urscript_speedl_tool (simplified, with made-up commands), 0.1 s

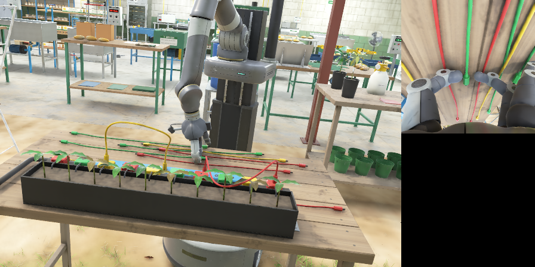R 43 566 1270, 23 97 5, 9 -7 99, 24, tips 0 -24 157, 30 124 158, 0 23 160, -30 122 159. Base. Camera 572, 3 34 94, 100 -9 0

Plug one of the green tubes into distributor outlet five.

speedl(in_tool([0.000, 0.000, 0.000, 0.00, 0.00, 0.00]), a=5)
rq_move(221)
set_thumb([0.000, 0.030, -0.008])
set_index([0.000, -0.018, 0.018])
set_middle([0.000, -0.026, 0.000])
set_ring([0.000, -0.013, 0.012])
set_base([0.000, 0.000, 0.00])
